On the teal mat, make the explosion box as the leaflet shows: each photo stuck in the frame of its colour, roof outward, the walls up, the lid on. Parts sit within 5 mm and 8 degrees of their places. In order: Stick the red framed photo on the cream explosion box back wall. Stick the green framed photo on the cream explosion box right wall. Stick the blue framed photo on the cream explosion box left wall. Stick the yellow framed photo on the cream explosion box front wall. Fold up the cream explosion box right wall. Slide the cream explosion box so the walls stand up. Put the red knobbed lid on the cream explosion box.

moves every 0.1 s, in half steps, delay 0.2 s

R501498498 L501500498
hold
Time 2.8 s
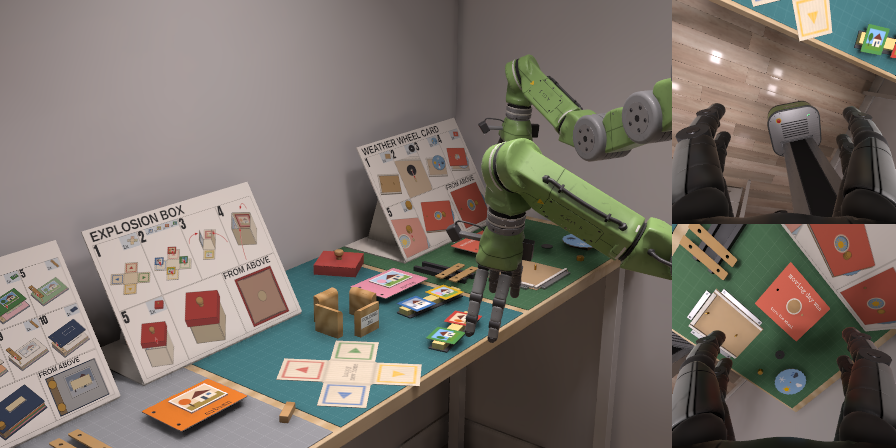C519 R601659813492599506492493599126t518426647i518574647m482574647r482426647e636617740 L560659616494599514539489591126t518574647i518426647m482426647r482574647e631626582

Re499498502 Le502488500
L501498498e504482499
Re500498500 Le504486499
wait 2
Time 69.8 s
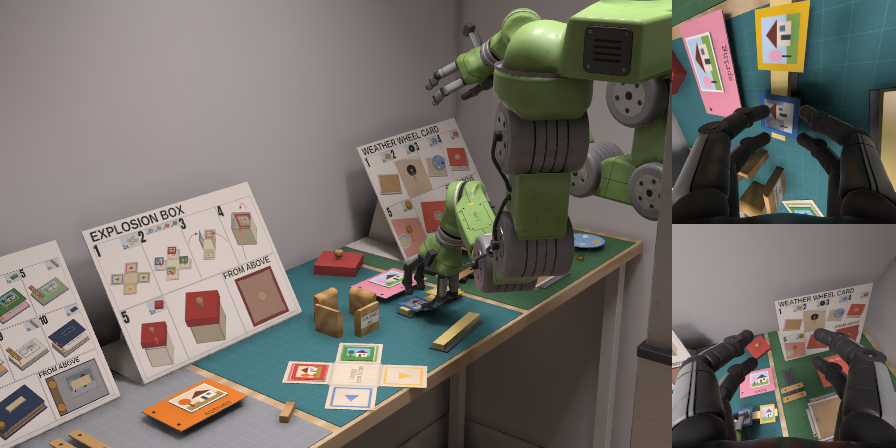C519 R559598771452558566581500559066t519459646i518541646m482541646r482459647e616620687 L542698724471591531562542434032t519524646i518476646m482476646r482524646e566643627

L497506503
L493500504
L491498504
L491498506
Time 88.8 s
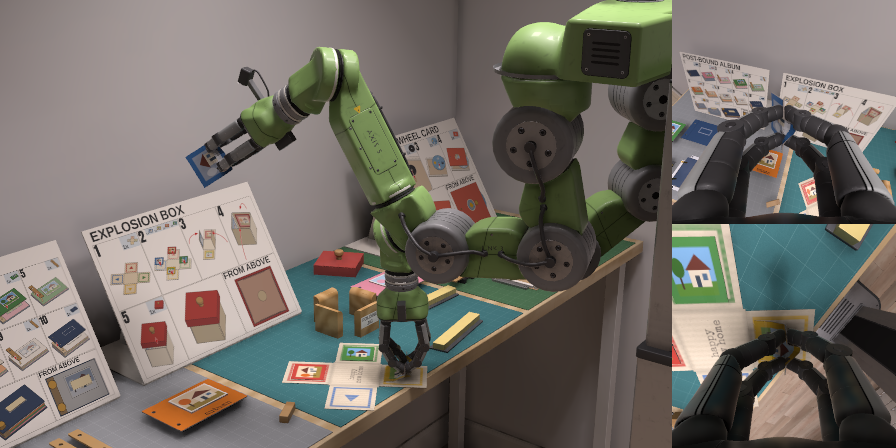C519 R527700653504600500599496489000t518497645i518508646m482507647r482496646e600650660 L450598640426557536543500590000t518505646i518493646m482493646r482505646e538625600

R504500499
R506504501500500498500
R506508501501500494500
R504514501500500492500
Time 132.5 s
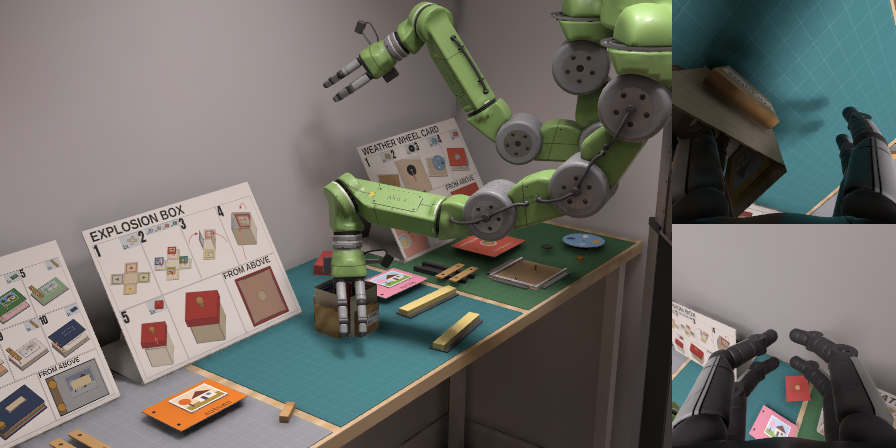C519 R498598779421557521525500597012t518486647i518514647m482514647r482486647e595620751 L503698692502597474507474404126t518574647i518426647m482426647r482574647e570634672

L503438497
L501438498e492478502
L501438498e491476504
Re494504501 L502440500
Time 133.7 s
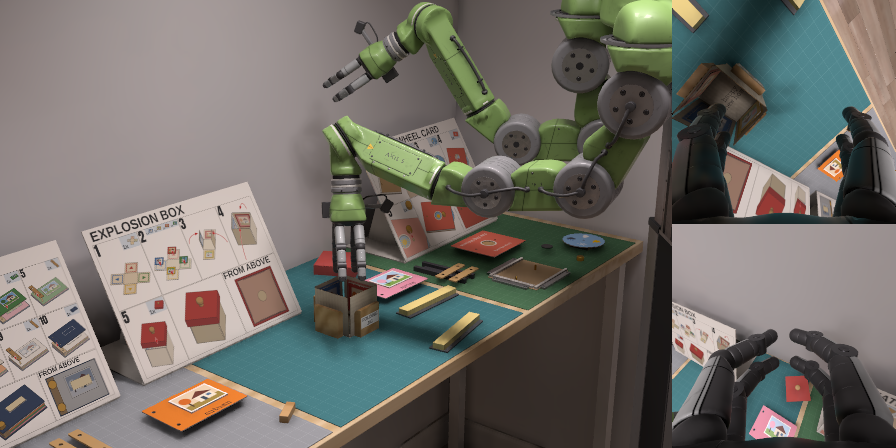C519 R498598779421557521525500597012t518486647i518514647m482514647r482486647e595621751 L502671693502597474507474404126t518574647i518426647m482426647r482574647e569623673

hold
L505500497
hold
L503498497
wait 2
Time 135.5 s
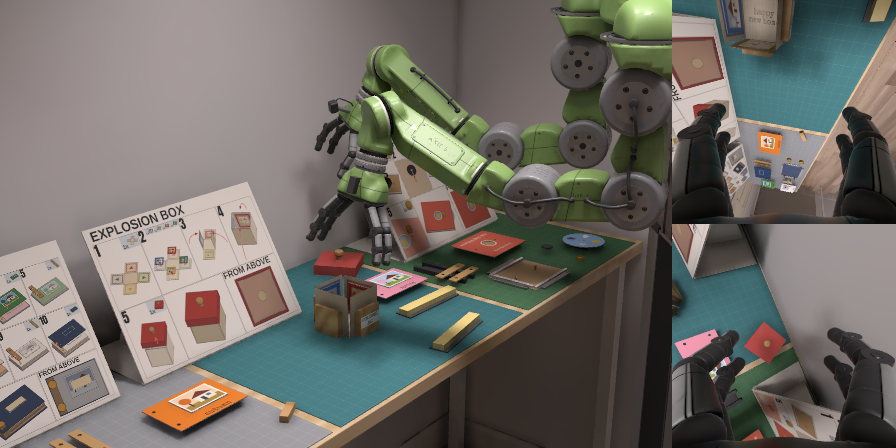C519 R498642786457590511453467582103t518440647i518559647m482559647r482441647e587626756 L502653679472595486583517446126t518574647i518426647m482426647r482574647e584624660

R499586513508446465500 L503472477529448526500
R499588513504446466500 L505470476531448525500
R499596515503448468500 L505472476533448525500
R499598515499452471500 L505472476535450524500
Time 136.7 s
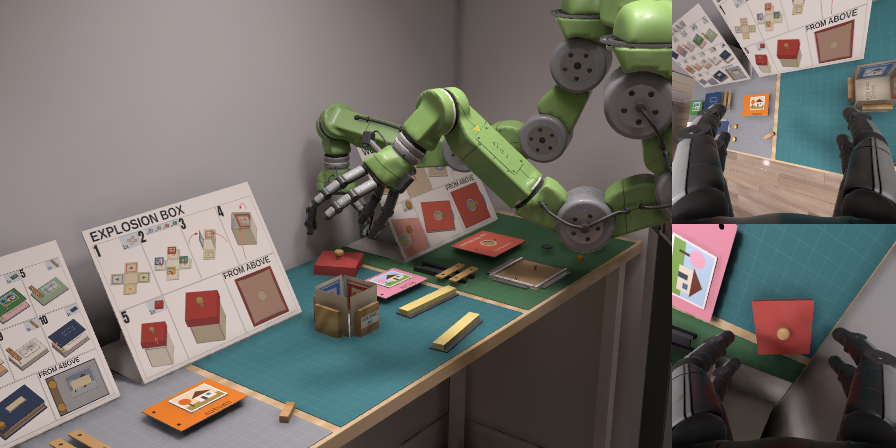C519 R498683792500600500402500522109t518437646i518563647m482562647r482437647e569627764 L502633665433574503551544574126t518574647i518426647m482426647r482574647e604631648

L503462468549464517500
L503460468547466515500
L504464472538474511500
L503470477527482510500
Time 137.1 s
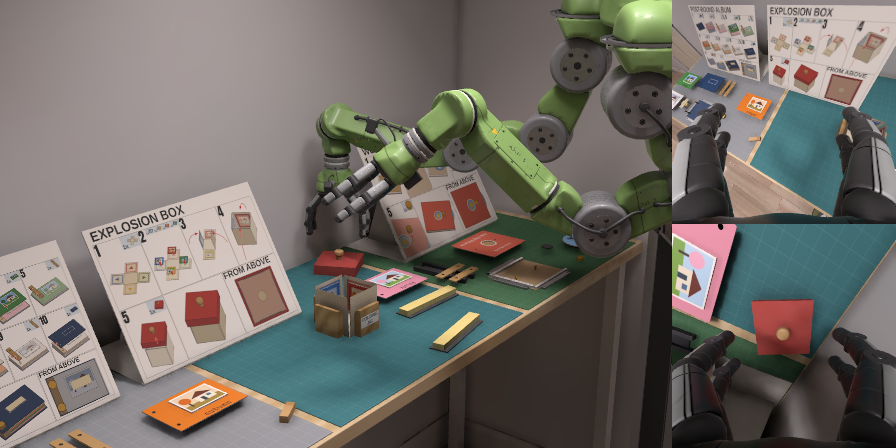C519 R498683792500600500402500522109t518437646i518563647m482562647r482437647e569628764 L501625659423563508523516596126t518574647i518426647m482426647r482574647e610633646

L503484485514490505500
L502494493504498501500
L502498500
hold
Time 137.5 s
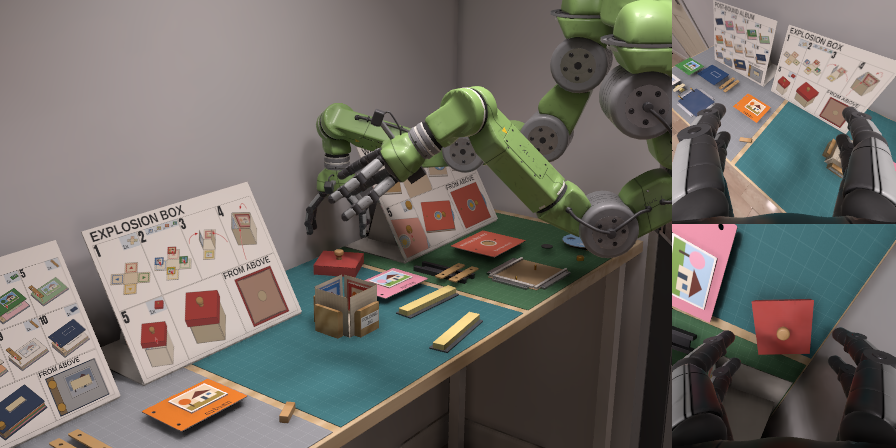C519 R498683792500600500403500522109t518437646i518563647m482562647r482437647e569628764 L501620655419558509511500599126t518574647i518426647m482426647r482574647e612633645

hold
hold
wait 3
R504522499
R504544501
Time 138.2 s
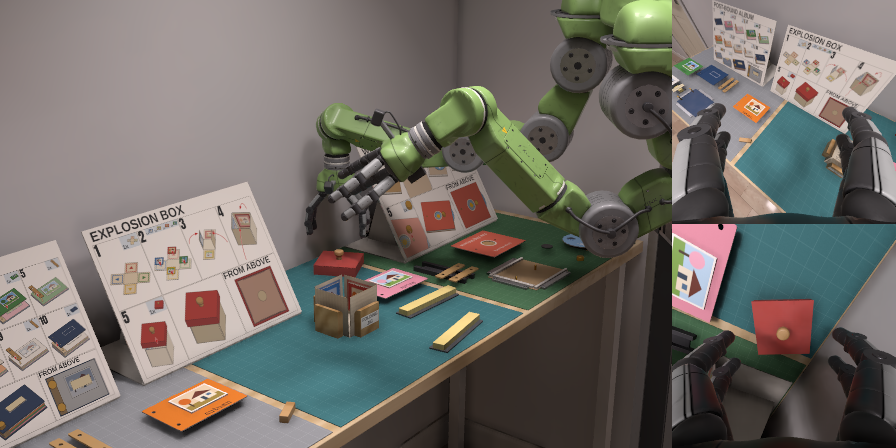C519 R498683792500600500403500522109t518437646i518563647m482562647r482437647e569628764 L501620655419558510512500599126t518574647i518426647m482426647r482574647e612633645

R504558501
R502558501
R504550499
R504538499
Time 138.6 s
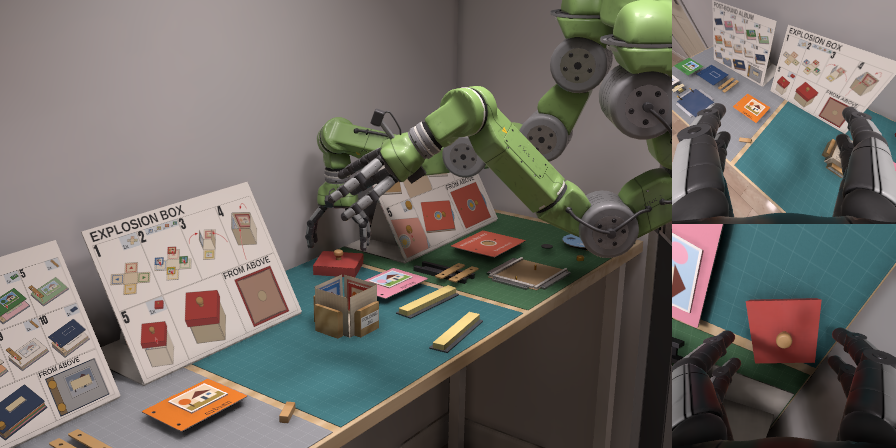C519 R498693792500600499403501522109t518437646i518563647m482562647r482437647e570630764 L501620655419558510512500599126t518574647i518426647m482426647r482574647e612633645

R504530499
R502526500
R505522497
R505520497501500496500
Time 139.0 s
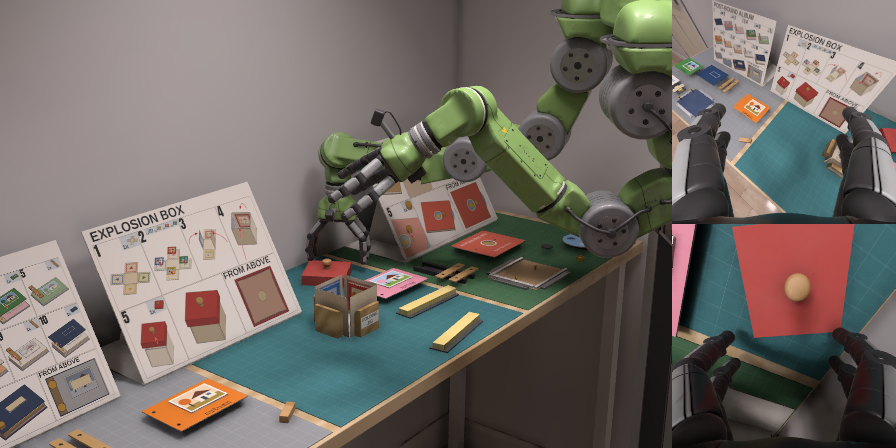C519 R498700793499600500403499522109t518437646i518562646m482562647r482437647e570633764 L501620655419558510512500599126t518574647i518426647m482426647r482574647e612632645

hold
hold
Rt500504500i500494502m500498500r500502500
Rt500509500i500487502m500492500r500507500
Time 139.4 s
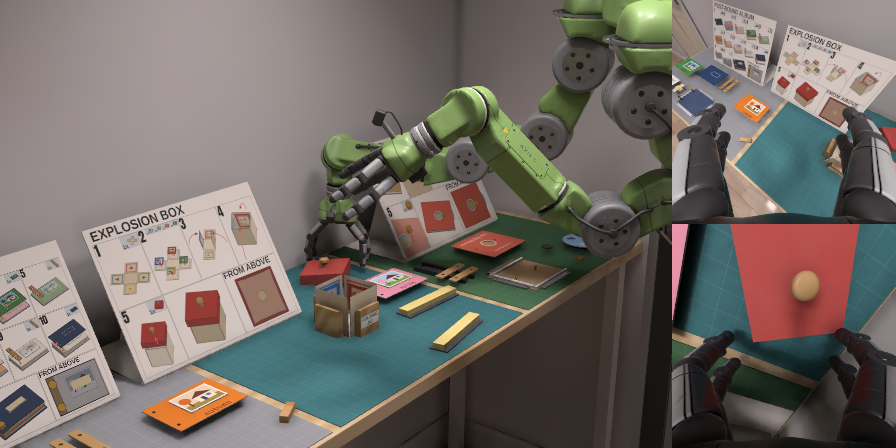C519 R498700793497600500403497522112t518437646i518565645m482562647r482437647e571634764 L501620655419558510512500599126t518574647i518426647m482426647r482574647e611633645

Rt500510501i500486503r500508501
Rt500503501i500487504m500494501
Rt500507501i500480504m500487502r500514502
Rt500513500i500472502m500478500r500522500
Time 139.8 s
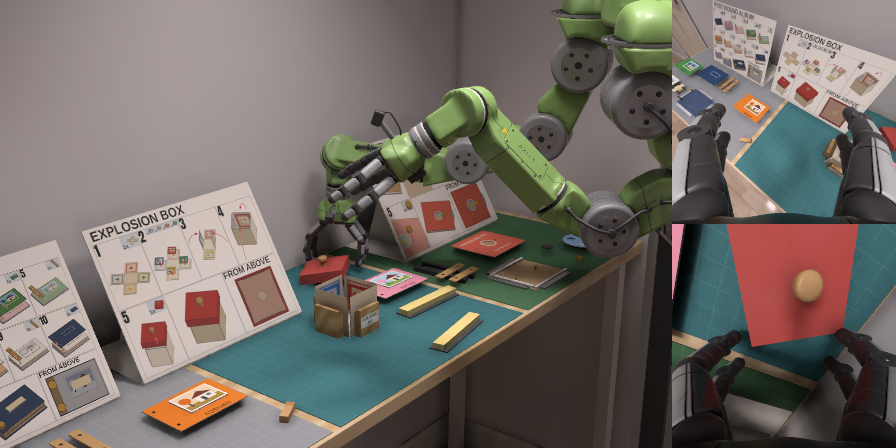C519 R497701793497600501403497522101t518446647i518563644m482556646r482444647e571634764 L501620655419558510512500599126t518574647i518426647m482426647r482574647e612633645

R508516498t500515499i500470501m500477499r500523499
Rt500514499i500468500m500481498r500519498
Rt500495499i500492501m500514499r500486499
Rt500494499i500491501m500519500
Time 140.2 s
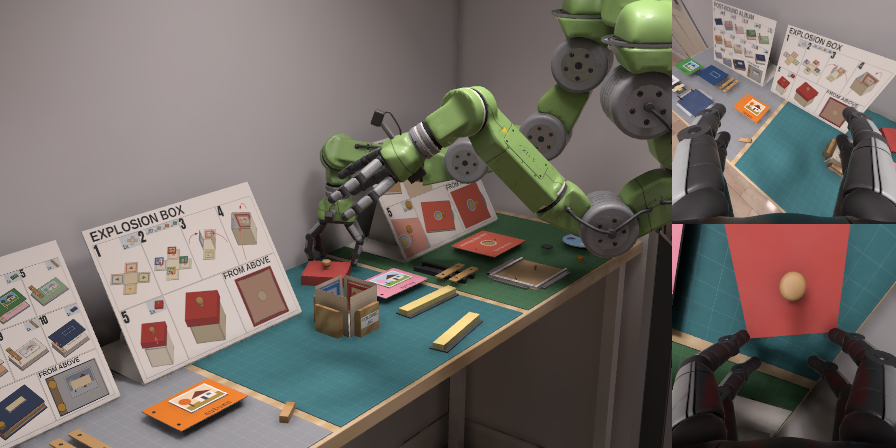C519 R497700793496600500403496523087t518454647i518557645m482534647r482466647e570634764 L501620655419558510512500599126t518574647i518426647m482426647r482574647e611633645

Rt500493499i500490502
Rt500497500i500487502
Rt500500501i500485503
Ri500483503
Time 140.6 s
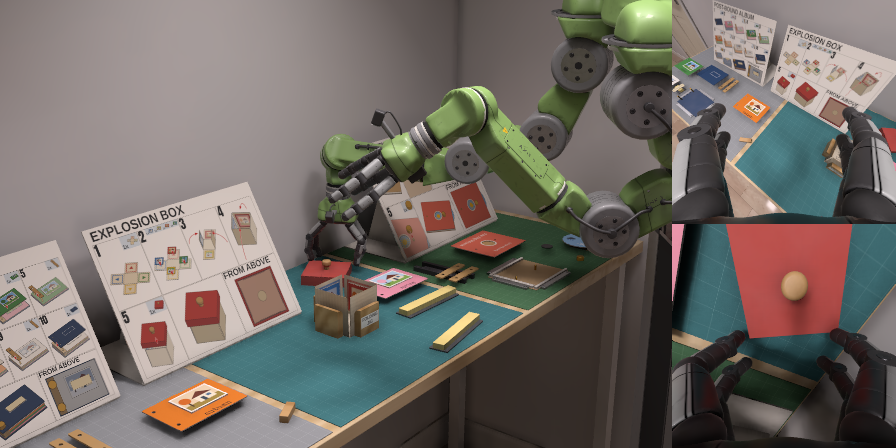C519 R497700793497600500403497523095t518448646i518559645m482549647r482451647e571634764 L501620655419558510512500599126t518574647i518426647m482426647r482574647e612633645

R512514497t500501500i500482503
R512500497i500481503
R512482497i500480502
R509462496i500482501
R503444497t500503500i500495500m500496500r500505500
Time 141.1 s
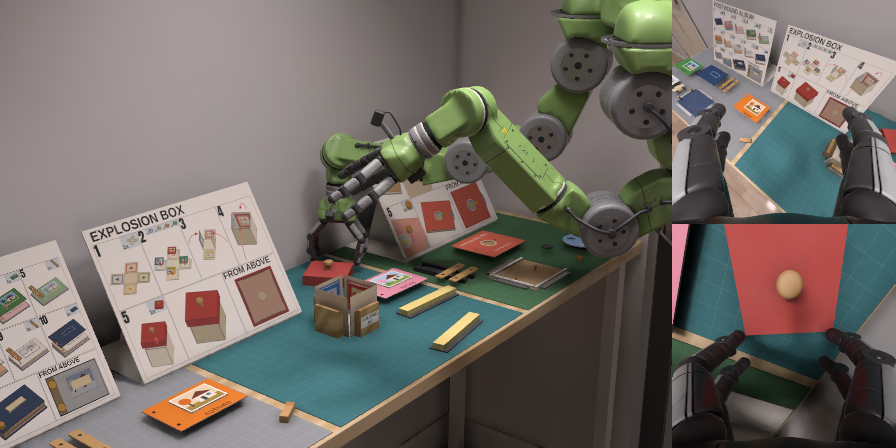C519 R498699793498600500403498522086t518448647i518551647m482550647r482450647e571634764 L501620655419558510512500599126t518574647i518426647m482426647r482574647e612633645

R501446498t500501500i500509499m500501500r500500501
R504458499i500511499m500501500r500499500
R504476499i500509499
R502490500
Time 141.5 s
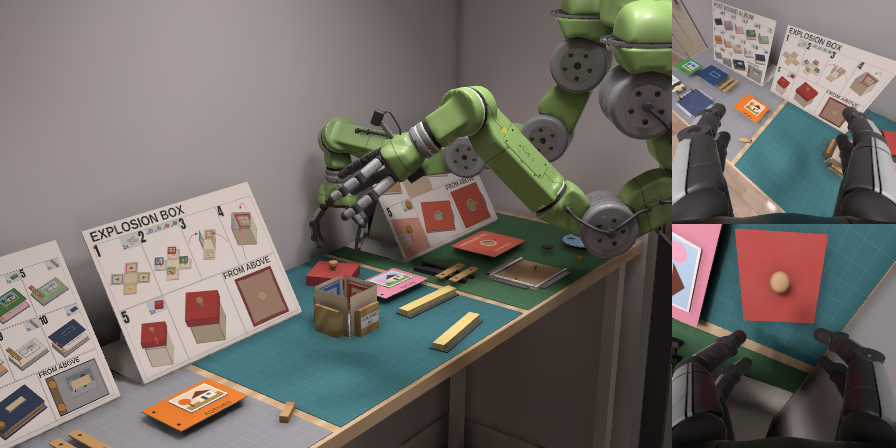C519 R498690792500600500402500522078t518450647i518544647m482549647r482451647e570631763 L501620655419558510512500599126t518574647i518426647m482426647r482574647e612633645

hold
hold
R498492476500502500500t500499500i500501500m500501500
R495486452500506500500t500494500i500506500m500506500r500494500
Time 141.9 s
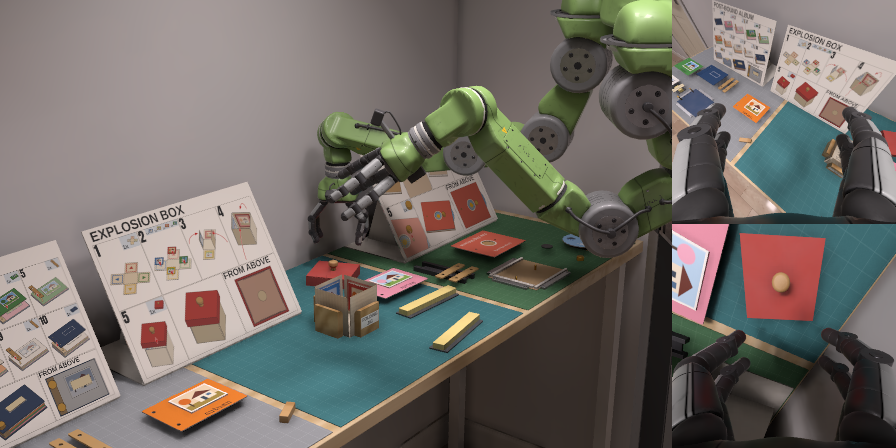C519 R498688792500600500402500522084t518450647i518550646m482550647r482449647e570629764 L501620655419558510512500599126t518574647i518426647m482426647r482574647e612633645

R491480436500508500500t500488500i500512500m500512500r500488500
R489480431500508500500
R491484438500506500500i500507500
R495488456498504500500
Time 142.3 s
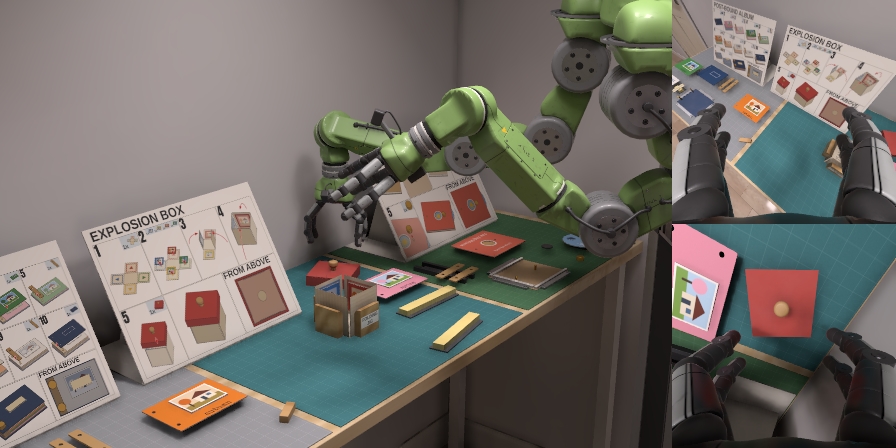C519 R496685782500600500404500526101t518441647i518558647m482558647r482441647e570628760 L501620655419558510512500599126t518574647i518426647m482426647r482574647e612633645

R498492476
hold
hold
hold
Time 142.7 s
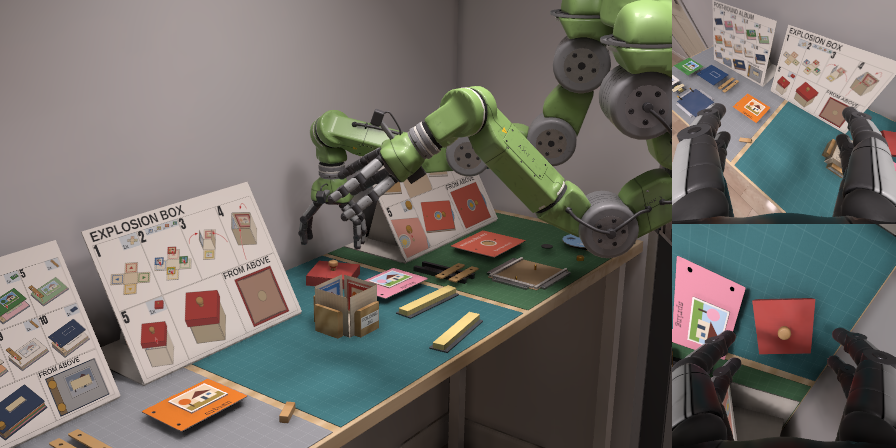C519 R495683774500600500404500529109t518438647i518563647m482562647r482438647e570627756 L501620655419558510512500599126t518574647i518426647m482426647r482574647e612633645

R502522500
R502546500
R502558501
R502558501502500501500
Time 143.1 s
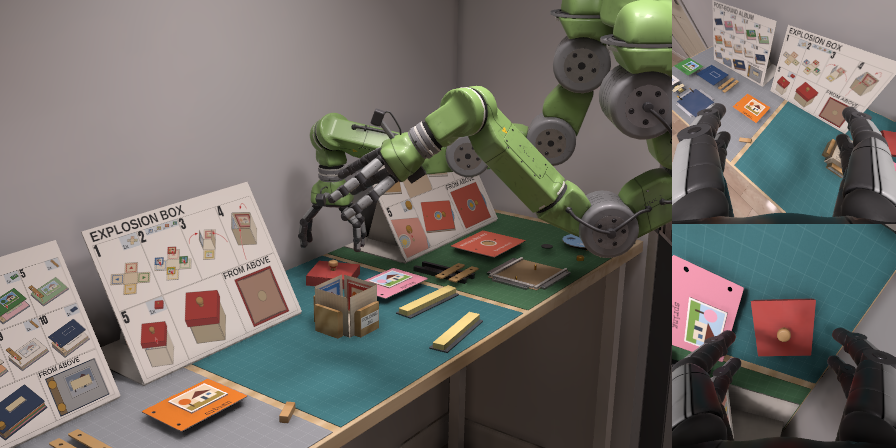C519 R495686774500600500404500529109t518438647i518563647m482562647r482438647e570628756 L501620655419558510512500599126t518574647i518426647m482426647r482574647e612633645

R502548501
R502536500
R502530500
R504526499
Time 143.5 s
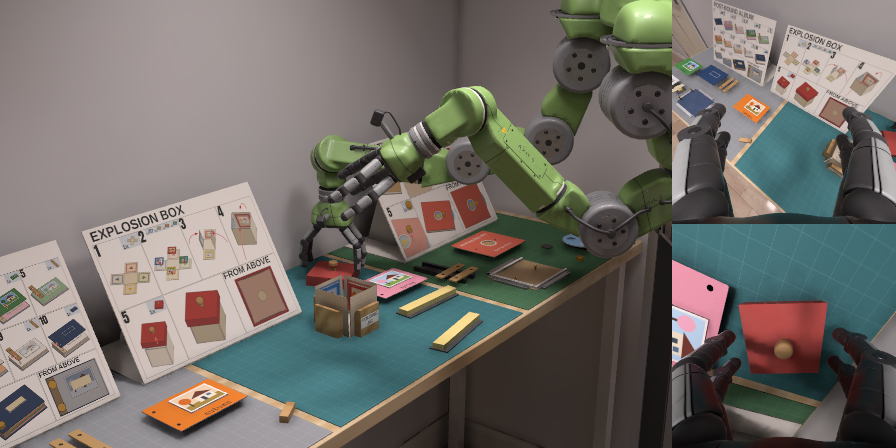C519 R495698775500600500404500529109t518438647i518563647m482562647r482438647e570632756 L501620655419558510512500599126t518574647i518426647m482426647r482574647e612633645

R502516500
hold
hold
hold
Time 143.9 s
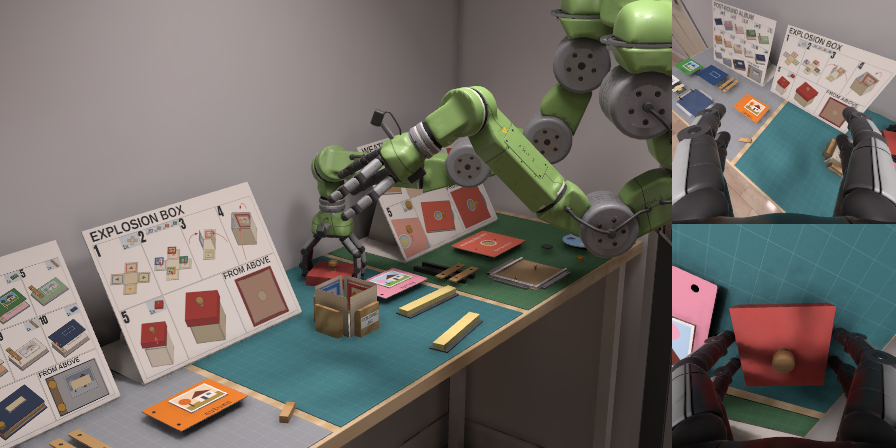C519 R495703775500600500404500529109t518438647i518563647m482562647r482438647e570634756 L501620655419558510512500599126t518574647i518426647m482426647r482574647e612633645

Rt500507500i500494500m500495500r500505500
Rt500512500i500489500m500489500r500511500
Rt500503501i500496501m500496501r500504501
Rt500506501i500490502m500490502r500510502
Rt500513501i500480502m500481502r500519502
Rt500518500i500475500m500475500r500524500
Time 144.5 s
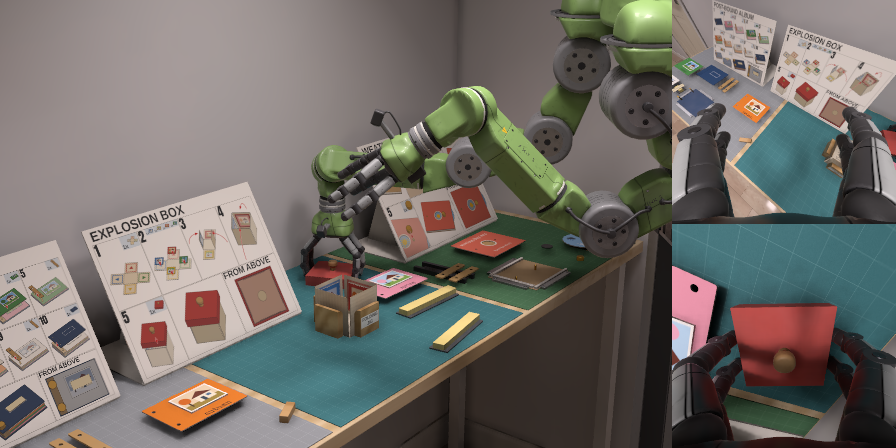C519 R495703775500600500404500529097t518444647i518557647m482557647r482443647e570634756 L501620655419558510512500599126t518574647i518426647m482426647r482574647e612633645

hold
hold
Rt500515500r500522500
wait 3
R503488497
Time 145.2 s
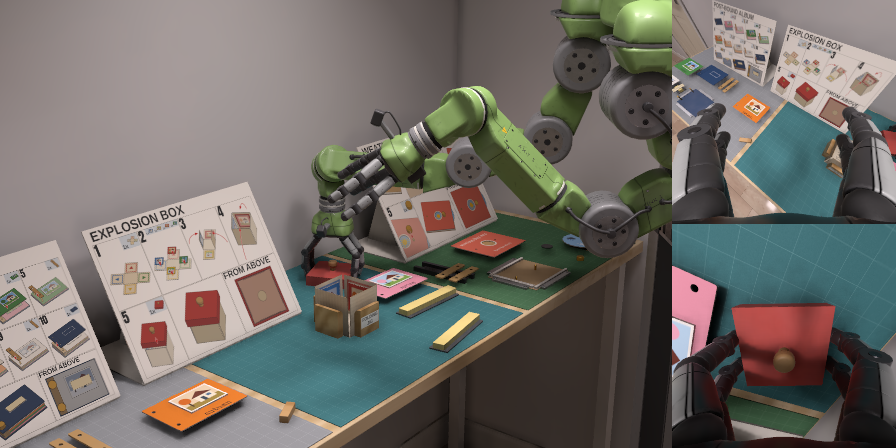C519 R495703775500600500404500529092t518446647i518554648m482554648r482446648e570634756 L501620655419558510512500599126t518574647i518426647m482426647r482574647e612633645

R503470497
R502454500
R502442500
R502444500
R502456500
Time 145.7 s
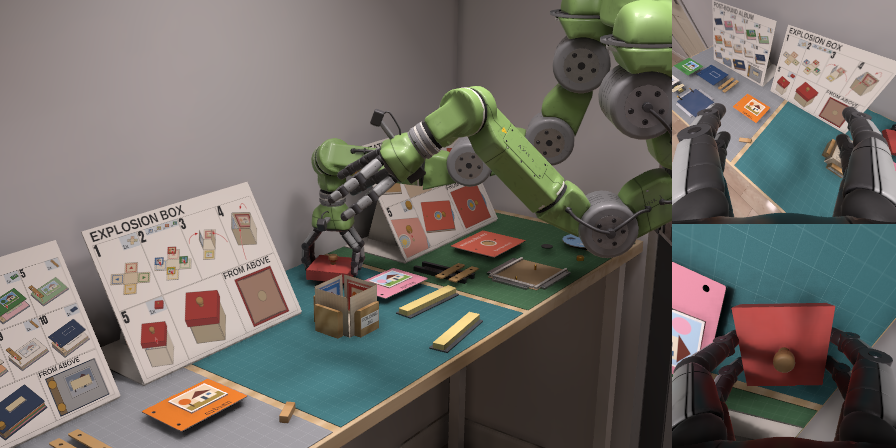C519 R495697775500600500404499529092t518446647i518554648m482554648r482446648e570632756 L501620655419558510512500599126t518574647i518426647m482426647r482574647e612633645

R500472500
R500486500
hold
hold
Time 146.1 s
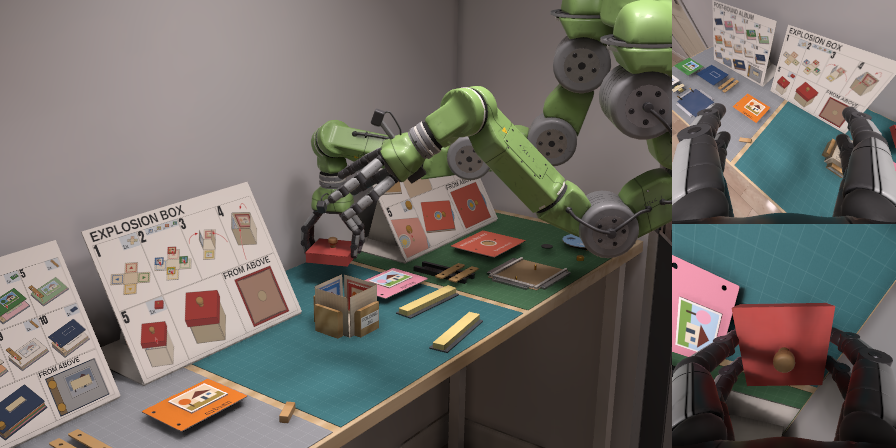C519 R495688775499600501404499529092t518446647i518554648m482554648r482446648e570629756 L501620655419558510512500599126t518574647i518426647m482426647r482574647e612633645

hold
R508484475500504500500
R514468449499508502500
R519458427499514506500
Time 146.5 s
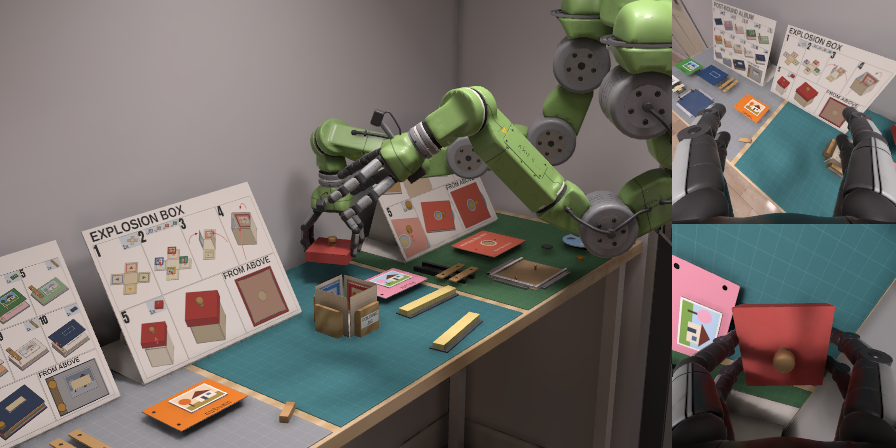C519 R495687774500600500404500529092t518446647i518554648m482554648r482446648e570629756 L501620655419558510512500599126t518574647i518426647m482426647r482574647e612633645

R522456414498518509500
R522458406498520509500
R520462405496522509500
R516468404496524509500
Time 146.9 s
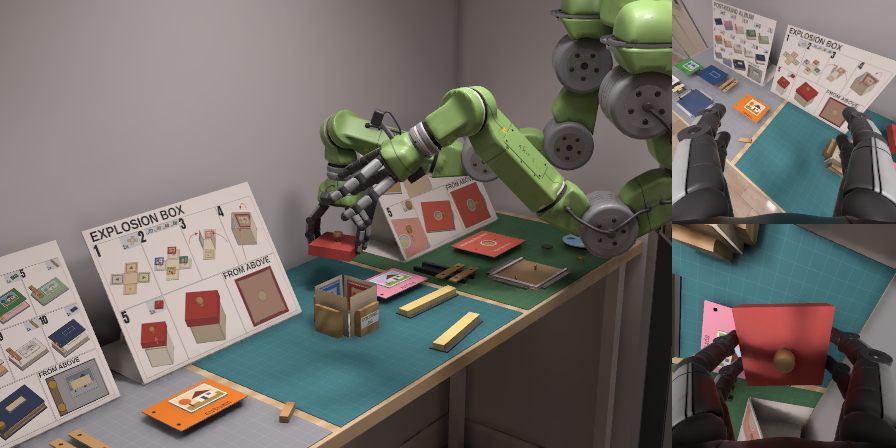C519 R498679758494600500408495539092t518446647i518554648m482554648r482446648e576629749 L501620655419558510512500599126t518574647i518426647m482426647r482574647e612633645

R515472402494524510500
R515476400494522510500
R515480400494522508500
R513482400496518507500
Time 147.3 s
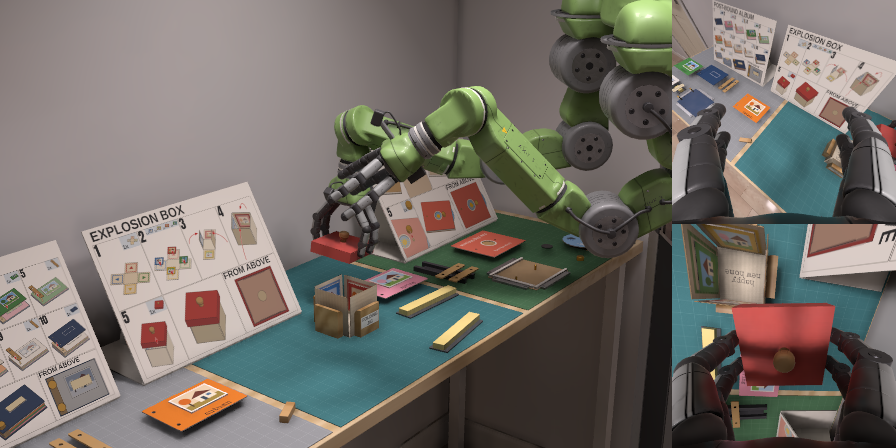C519 R501672738487599499417489555092t518446647i518554648m482554648r482446648e584628742 L501620655419558510512500599126t518574647i518426647m482426647r482574647e612633645

R512486406497514505500
R512490423497508503500
R511494444
R507496471
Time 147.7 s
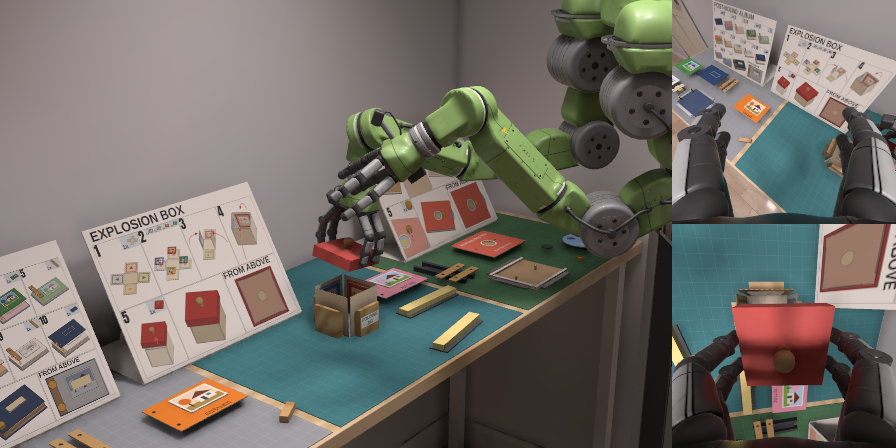C519 R503669717482598499425487565092t518446647i518554648m482554648r482446648e587627735 L501620655419558510512500599126t518574647i518426647m482426647r482574647e612633645

hold
hold
hold
hold
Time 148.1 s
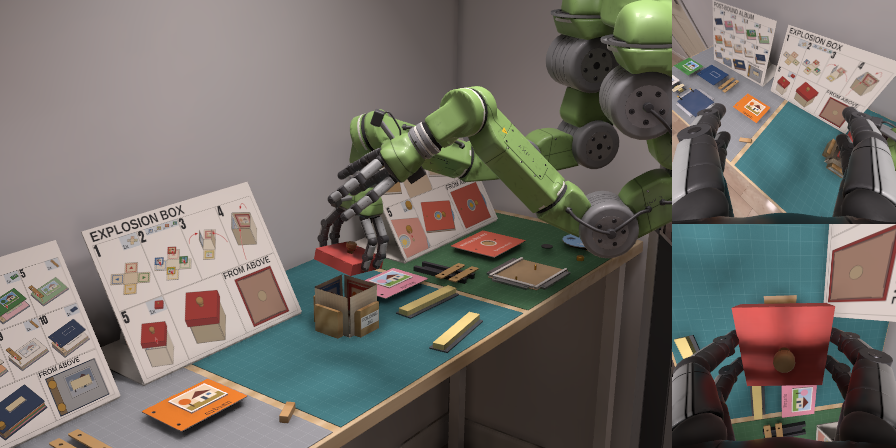C519 R503669711482598499425487565092t518446647i518554648m482554648r482446648e587626732 L501620655419558510512500599126t518574647i518426647m482426647r482574647e612633645

hold
R500500502
Re491536498 Le488516501
hold
hold
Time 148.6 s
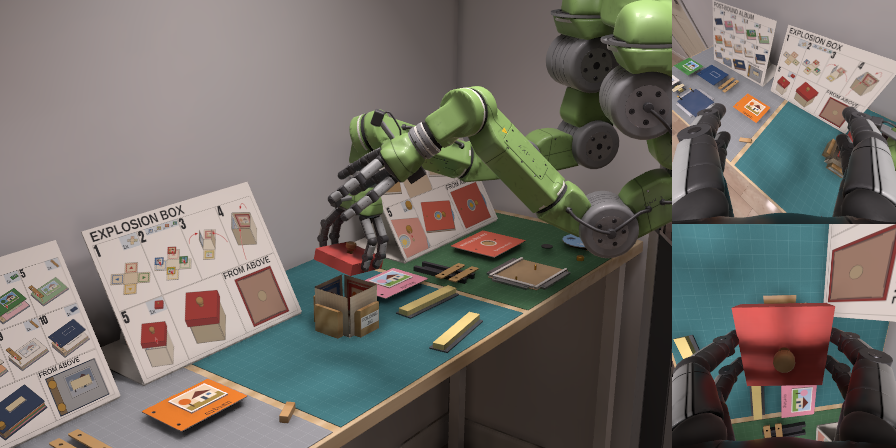C519 R503669711482598498425487565092t518446647i518554648m482554648r482446648e587626733 L501620655419558510512500599126t518574647i518426647m482426647r482574647e612633645

Re496524499
Re496524499
hold
R502502501
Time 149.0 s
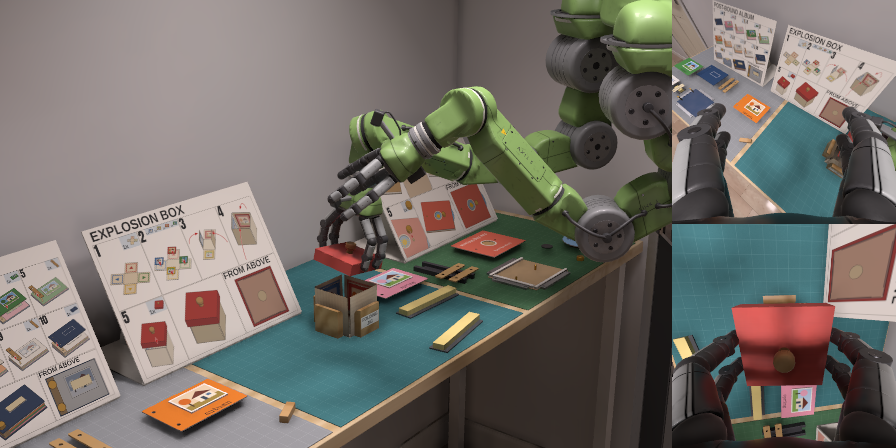C519 R503669711482598498425487565092t518446647i518554648m482554648r482446648e586628732 L501620655419558510512500599126t518574647i518426647m482426647r482574647e610634645

R504520501500500502500
R507540502500498502500
R504544501
R502534501
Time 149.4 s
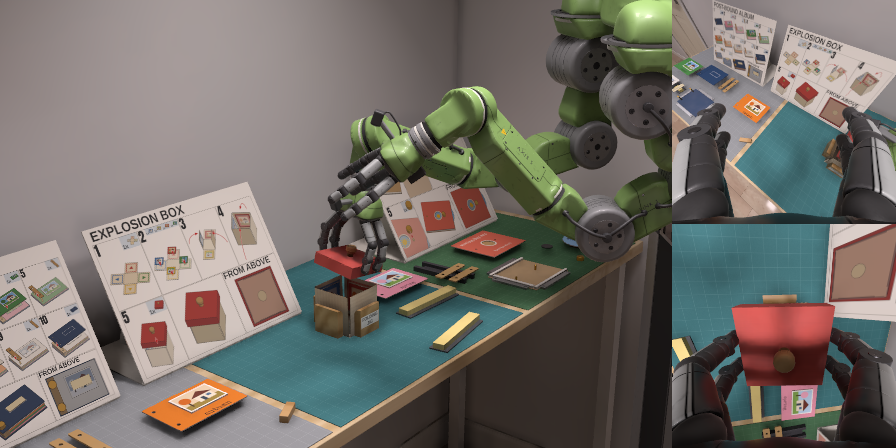C519 R504672712481598499425487565092t518446647i518554648m482554648r482446648e587630733 L501620655419558510512500599126t518574647i518426647m482426647r482574647e610634645

R498524500
R494516501
R489506498
R489502498501500498500
